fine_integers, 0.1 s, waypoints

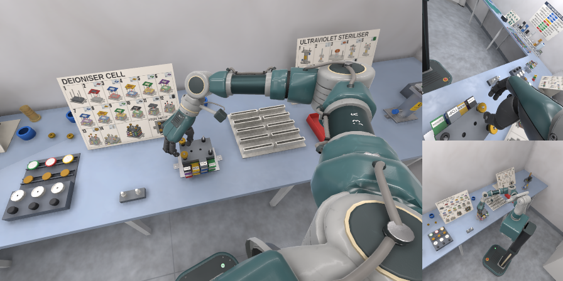R 469 -106 176, 1 0 -100, -24 97 -1, 35, tips 15 21 124, 23 72 126, 6 71 125, -10 40 66, -22 39 60. Base. Head -27 55. Camera 118 -37 713, 51 -26 -82, -45 -89 0
46890,-10604,17557,-3759,31081,-99,3497,1455,2145,12407,2302,7190,12577,601,7094,12490,-971,4011,6558,-2155,3936,5955,0,0,0,-4679,9605

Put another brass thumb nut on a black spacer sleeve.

46896,-10638,17628,-3631,31142,-101,3587,1374,2113,12412,2300,7198,12575,598,7102,12487,-972,4014,6573,-2113,3929,5899,1884,4292,-4,-4601,9592
